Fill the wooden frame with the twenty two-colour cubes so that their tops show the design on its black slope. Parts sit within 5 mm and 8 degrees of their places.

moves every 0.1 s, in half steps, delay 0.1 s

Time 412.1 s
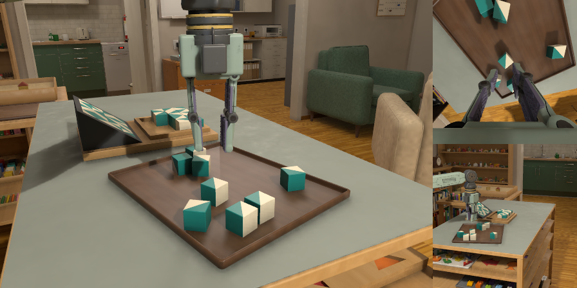C520 R496541369500600500599500513029e452492291

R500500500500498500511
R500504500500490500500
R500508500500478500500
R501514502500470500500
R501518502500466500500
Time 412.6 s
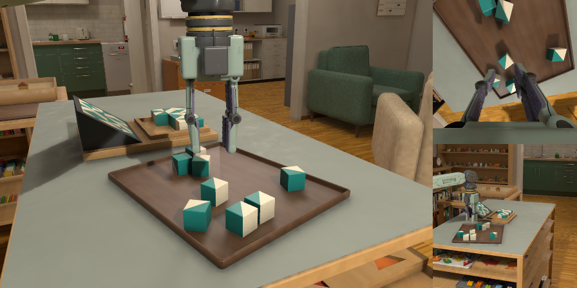C520 R496543370500600500597500526040e453494291

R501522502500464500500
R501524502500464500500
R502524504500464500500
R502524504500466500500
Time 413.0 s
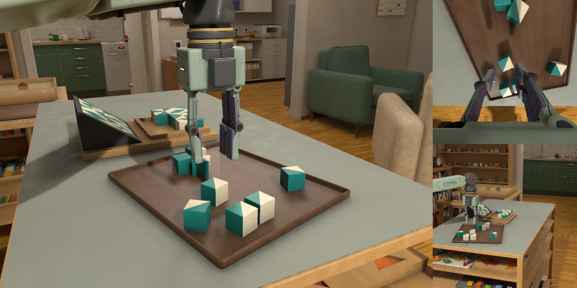C520 R496547370500600500587500549040e454499291

R502522504500466500500
R499520503500466500500
R501516502500468500500
R501512502500472500500
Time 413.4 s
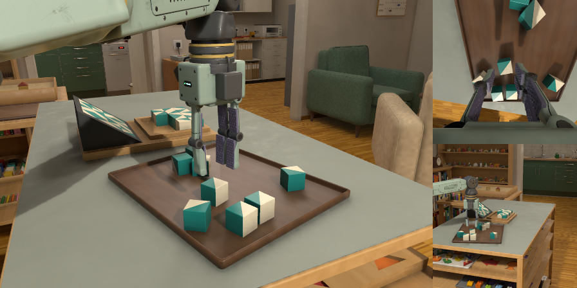C520 R496551371500600500574500567040e455503291

R501508502500480500500
R501506502500486500500
hold
hold
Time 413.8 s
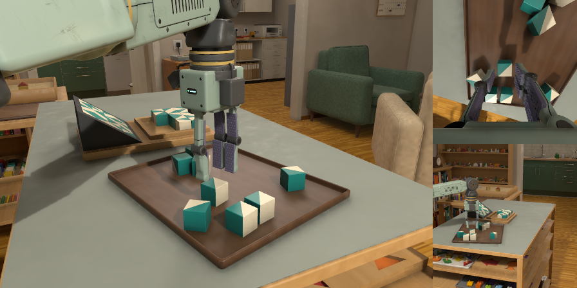C520 R497553371500600500564500577040e456504291

hold
R499514498
R500526500
R500526500500498500500
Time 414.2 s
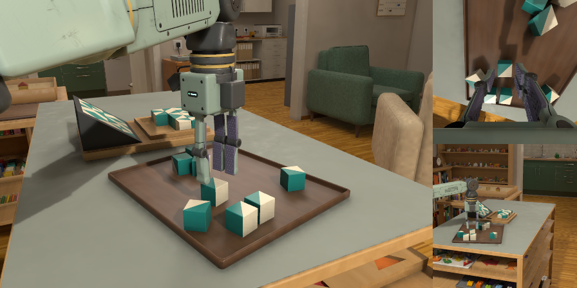C520 R497556371500600500565500576040e456505291

R500516500
hold
R500502500
hold
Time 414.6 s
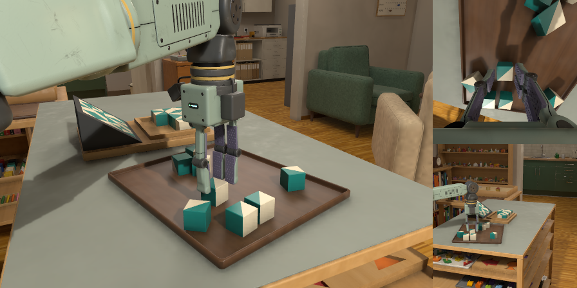C520 R497558371500600500564500577040e456506290

R500500500500500500489
R500500500
hold
hold
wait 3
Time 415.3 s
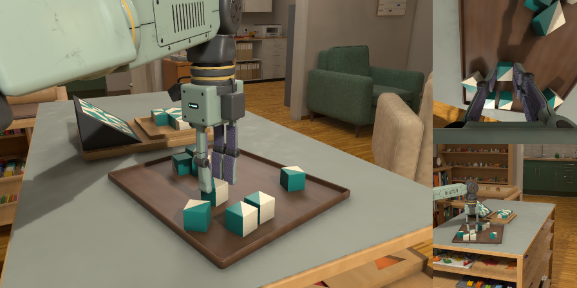C520 R497558371500600500564500577032e456506291

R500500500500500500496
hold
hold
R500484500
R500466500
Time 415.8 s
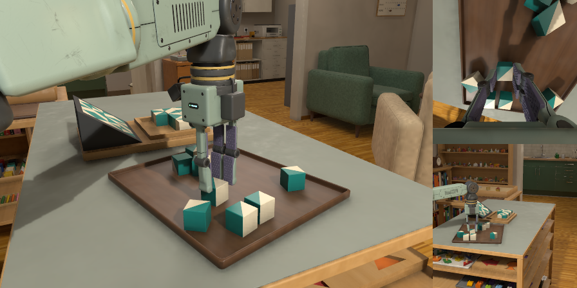C520 R497557371500600500564500577031e456506291

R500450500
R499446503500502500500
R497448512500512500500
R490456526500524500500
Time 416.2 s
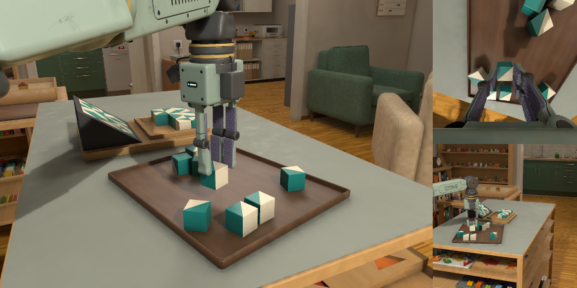C520 R496547371500600500565500576032e456500292

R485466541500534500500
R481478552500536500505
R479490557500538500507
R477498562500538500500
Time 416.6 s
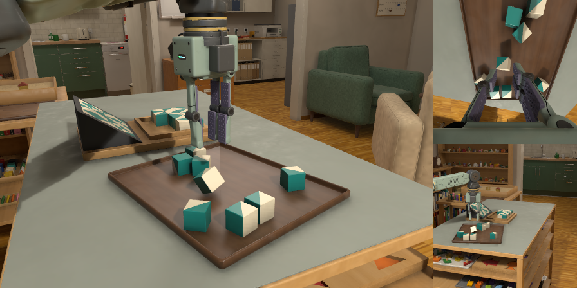C520 R493541380500600500581500559027e459494299

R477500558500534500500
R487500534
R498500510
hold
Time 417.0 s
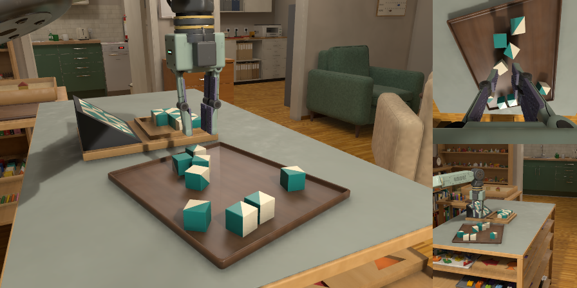C520 R490541389500600500590500543027e461491304

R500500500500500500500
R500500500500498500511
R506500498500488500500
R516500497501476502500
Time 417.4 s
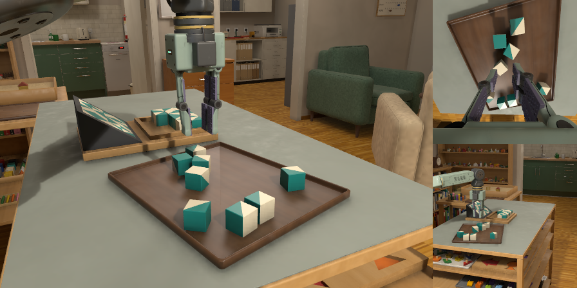C520 R490541389500600500589500546039e461492304

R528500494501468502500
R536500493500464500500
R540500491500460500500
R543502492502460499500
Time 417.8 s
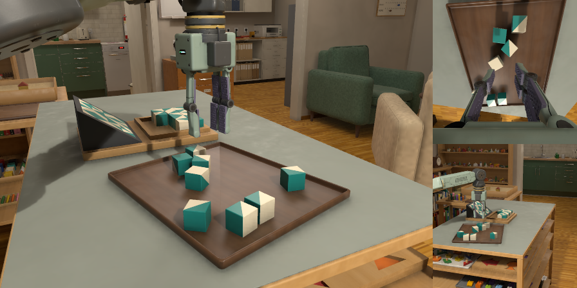C520 R496541388499600500577500564040e463495306

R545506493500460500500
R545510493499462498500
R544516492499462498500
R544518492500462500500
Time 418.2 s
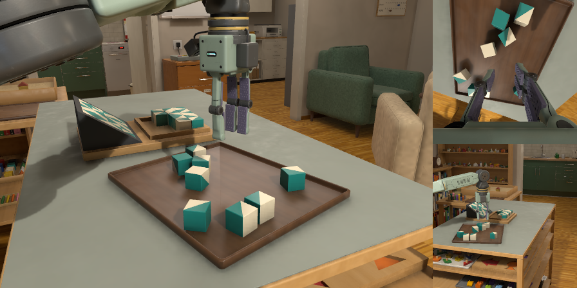C520 R506543386499600500554500584040e465499308

R544518492500460500500
R545518493502460499500
R544518492501462497500
R544518492499462498500
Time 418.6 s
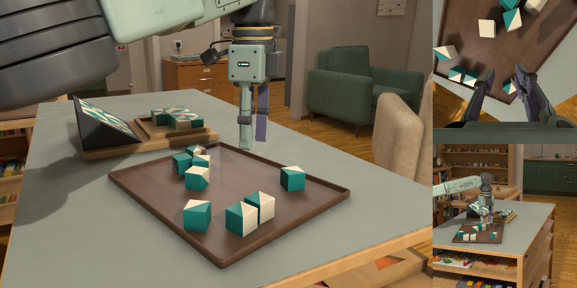C520 R515547385499600501528499596040e467503310

R544518492499462498500
R544518492500460500500
R541516493500460500500
R539516494500462500500
